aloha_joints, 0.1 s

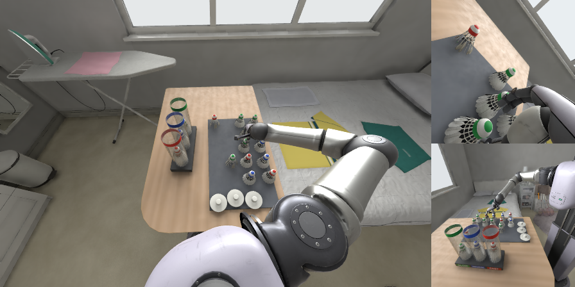R joints 81 81 70 113 35 51 -98, 462 -332 116, 0 0 -100, 91 -41 0, 50, tips 13 8 104, 20 71 105, 6 71 106, -9 34 55. Torso joints 835. Base. Head -21 57. Camera 115 -27 733, 50 -19 -84, -36 -93 0
[1.415, 1.408, 1.222, 1.964, 0.615, 0.895, -1.705, 0.62, 0.013, 0.008, 0.104, 0.020, 0.071, 0.105, 0.006, 0.071, 0.106, -0.009, 0.034, 0.055, 0.835, 0.000, 0.000, 0.000, -0.363, 1.003]

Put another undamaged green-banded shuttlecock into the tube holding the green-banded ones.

[1.373, 1.372, 1.193, 1.921, 0.551, 0.852, -1.636, 0.48, 0.013, 0.014, 0.104, 0.020, 0.065, 0.105, 0.005, 0.066, 0.105, -0.009, 0.034, 0.055, 0.835, 0.000, 0.000, 0.000, -0.362, 1.002]
